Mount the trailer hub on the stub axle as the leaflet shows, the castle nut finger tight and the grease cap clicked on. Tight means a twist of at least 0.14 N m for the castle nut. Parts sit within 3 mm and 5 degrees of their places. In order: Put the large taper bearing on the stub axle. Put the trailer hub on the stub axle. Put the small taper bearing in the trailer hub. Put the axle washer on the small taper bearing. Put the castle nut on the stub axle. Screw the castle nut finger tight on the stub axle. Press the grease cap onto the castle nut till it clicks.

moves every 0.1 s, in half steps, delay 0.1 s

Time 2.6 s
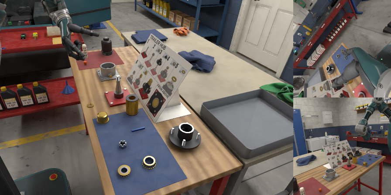C535 R447574445592536483468540414096t515488623i524605624m506606625r490540566l478539559e424494423

B495552504
B496546504
B496541503
B497534503
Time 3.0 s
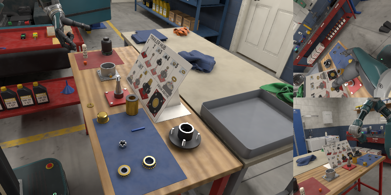C535 R434574465592536484469540414096t515488623i524605624m506606625r490540566l478539559e412494442

B497526502
B498518502
B499511501
hold
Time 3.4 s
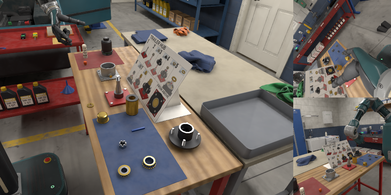C535 R428574474592536485470540413096t515488623i524605624m506606625r490540566l478539559e407494450

hold
hold
hold
hold
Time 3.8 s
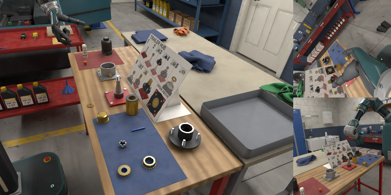C535 R428574474592536485470540414096t515488623i524605624m506606625r490540566l478539559e407494449

hold
R515502489500494503500t500504501i500493501m500496500
R534506475499486508500t500510501i500487501m500490500
R555510457498480514500t500511501i500486500m500488500
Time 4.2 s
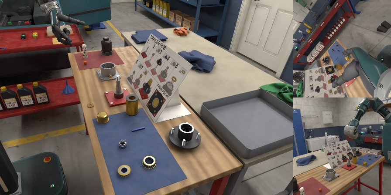C535 R431575473592538488472539412096t515490624i524600625m506604625r490540566l478539559e410493445

R569516442497474517500t500513500i500489500m500488500e564520394
R575524433497470520500t500510500i500495500m500489500e567532374
R574534429495468521500t500505500i500497500m500495500e548530373
R567540429494468519500t500504500i500498500m500499500e542540368
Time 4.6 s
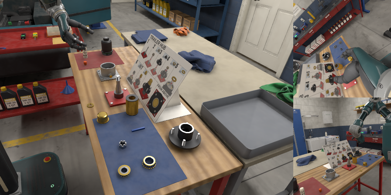C535 R446579461587550504485534407067t515505624i524587625m506588625r490540566l478539559e422498420

R560542429494466519500t500511500i500494500m500497500r500500498l501501499e543570352
R559548428491466519500t500503500i500498500m500498500r500501500l501500500e538598341
R559552425490468517500t500498500i500502500m500499500r500500501e519612340
R556552424490468517500r500500501l500500501e494620346
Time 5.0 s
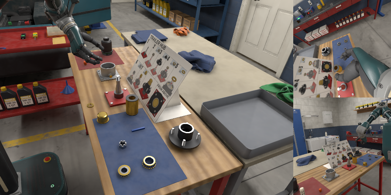C535 R460590445575563522504528404058t515512624i524583625m506586625r490540566l479539559e429517388

R555552426487468517500e474622356
R552554425486468515500e457620373
R552556425486468515500e444612392
R552558425486468515500e436602408
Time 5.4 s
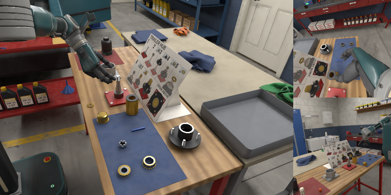C535 R472602429559574532524521405063t515508624i524586625m506586625r490540566l479539560e421542360

R551558423485468513500e437582430
R548558423484468512500e443562445
R548558423484468512500e451544459
R548560423483470510500
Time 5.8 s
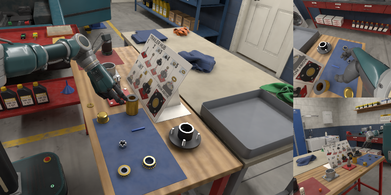C535 R483616413542584535544514412064t515508624i524586625m506586625r490540566l479539560e409555348

R548560423481468509500
R546560424481468509500
R545560423481468509500
R546558424480468507500
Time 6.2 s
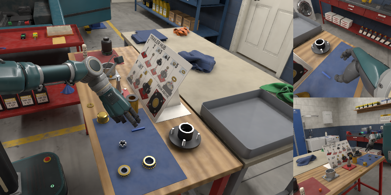C535 R493630396528591531564507423064t515508624i524586625m506586625r490540566l479539560e405558345

R546554424482470506500
R542544435484474505500
R534534448485478503500
R522520466490486500500
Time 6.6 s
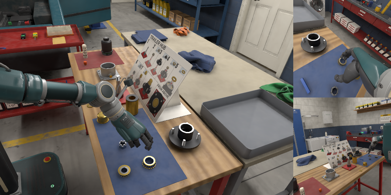C535 R502641381517596524579502438064t515508624i524586625m506586625r490540566l479539560e409558347

R512510479494492499500
R504502492
hold
hold
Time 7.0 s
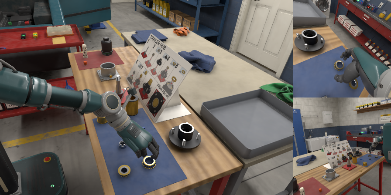C535 R505644377515597521582500443064t515508624i524586625m506586625r490540566l479539560e410558348

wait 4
R494498502
hold
hold
hold
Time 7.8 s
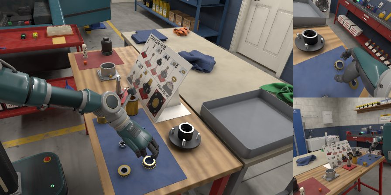C535 R504644377515596521582500443064t515508624i524586625m506586625r490540566l479539560e409558348

R504508495
R512518486
R516528481e522506516
R514532482498500501500
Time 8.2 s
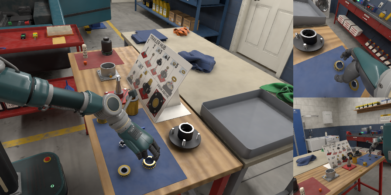C535 R507646375515596522582500443064t515508624i524586625m506586625r490540566l479539560e412558350

R508532487
R503528498t500503500i500497500m500497500
R498522501t500509500i500492500m500492500
R498512501t500512500i500488500m500488500
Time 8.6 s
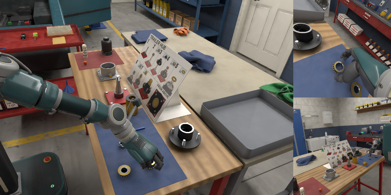C535 R509654373514597521582500443060t515509624i524585625m506585625r490540566l479539560e416559354

R497504500t500511500i500488500m500488500
Rt500499500i500499500m500499500
Rt500504499i500499499m500499499r500500499l500500499
Rt501512498i499496499m500496498r500500497l500500497
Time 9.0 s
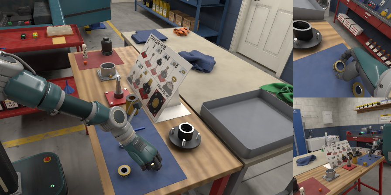C535 R509655372515597521582500443042t515518624i524575625m506575625r490540566l479539560e417559354

Rt501521495i499489498m500490497l501500497
R497498502t501518496r500500497
R497496502t501518496i499489498m500490498r500500497l501501498
R497486502r500500497l500500498
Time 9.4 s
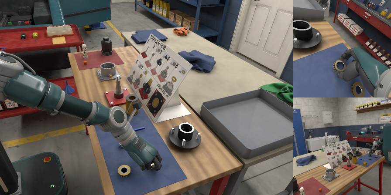C535 R509655373515597521582500443037t515521624i524573625m506574625r490540562l479539556e417559354

R495474506r500500497l500500498
R490464520r500500497l500500498e483502487
R483458537
R476452559r500501498l500501498
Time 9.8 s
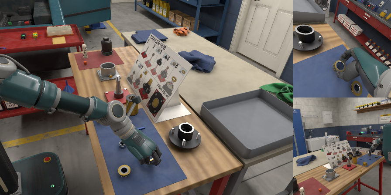C535 R507648377515597521582500442037t515521624i524573625m506573625r491540559l479540553e413559351

R473446574
R467446584
R464450586t502519496r499501499l500501499
R465454588500500500500
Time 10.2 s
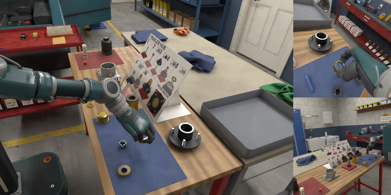C535 R501637394515597521582500442037t515521624i524573625m506573625r490541557l479541552e412558350

R466456589
R466458592r500501499
R464462593
R463464592e533498528
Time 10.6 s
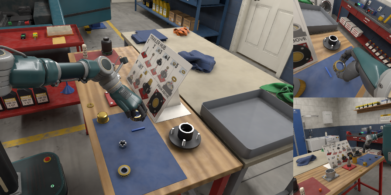C535 R493629413515597521582500442037t515521624i524573625m506573625r490542556l478541551e417556354

R464464593
R464468593
R464468593
R462472594
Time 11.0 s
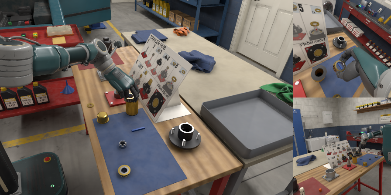C535 R486622434515597521581500442037t515521624i524573625m506573625r490542556l478541551e426554364

R464476596
R464480596
R461484595
R462488597
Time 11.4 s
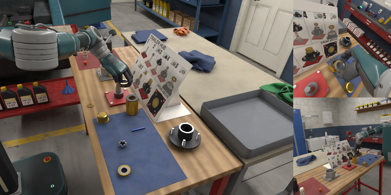C535 R478618454515597521581500442037t515521624i524573625m506573625r490542556l478541551e436552379

R464496593e536484587
R469502580e528484579
R476504562
R482506540
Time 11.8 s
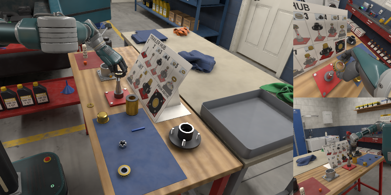C535 R471618472515597521582500442037t515521624i524573625m506573625r490542556l478541551e442549396

R489502523
hold
R497498502
Rt503519496r500501499
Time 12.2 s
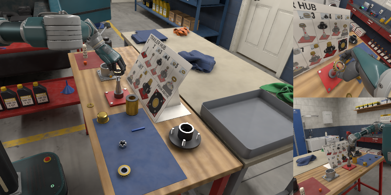C535 R470619475515597521582500442037t515521624i524573625m506573625r490542556l478541551e443550399

hold
hold
hold
hold
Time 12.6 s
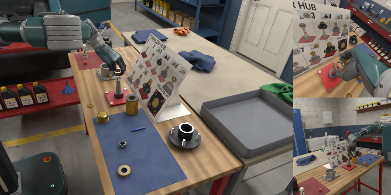C535 R470619475515597521582500442037t516521624i524573625m506573625r490543556l478541551e443550399

R497498500
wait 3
R495514504496500501500
R495532506492500503500
R495550506e507516522
R496560505498500501500
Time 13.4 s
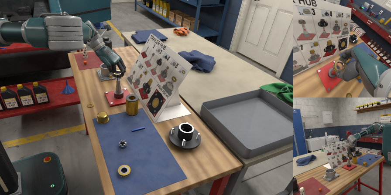C535 R470624475513597518582500442037t516521624i524573625m506573625r490543556l478541551e444552403

R496564501
R497558500
R499544498
R497532500
